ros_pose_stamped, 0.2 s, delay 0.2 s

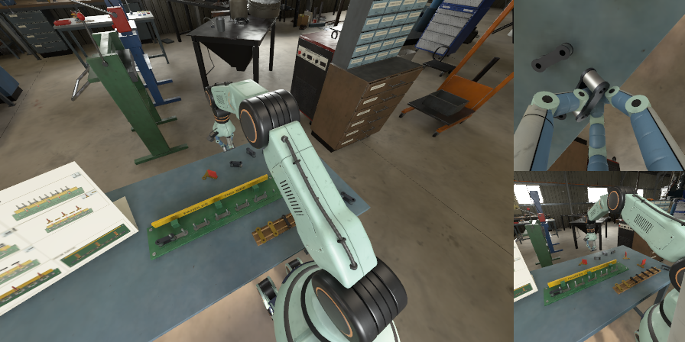R 635 19 71, 1 0 -100, 100 6 1, 0, tips 0 -11 143, 4 -1 145, -6 0 145. Base. Head -28 52. Camera 40 175 643, 54 -29 -79, -47 -88 0
pose: {position: {x: 0.6347, y: 0.0188, z: 0.0714}, orientation: {x: 0.687, y: 0.727, z: 0.003, w: 0.001}}
gripper: {position: 0.0000}
thumb: {thumb_x: 0.0000, thumb_y: -0.0112, thumb_z: 0.1433}
index: {index_x: 0.0043, index_y: -0.0007, index_z: 0.1453}
middle: {middle_x: -0.0063, middle_y: -0.0003, middle_z: 0.1450}
base: {forward: 0.0000, left: 0.0000, turn_left: 0.000}
head: {pan: -0.489, tilt: 0.907}

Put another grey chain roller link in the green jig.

pose: {position: {x: 0.6315, y: 0.0311, z: 0.0710}, orientation: {x: 0.690, y: 0.724, z: 0.012, w: 0.008}}
gripper: {position: 0.0067}
thumb: {thumb_x: 0.0000, thumb_y: -0.0015, thumb_z: 0.1387}
index: {index_x: -0.0155, index_y: -0.0089, index_z: 0.1312}
middle: {middle_x: 0.0132, middle_y: -0.0070, middle_z: 0.1317}
base: {forward: 0.0001, left: 0.0000, turn_left: 0.000}
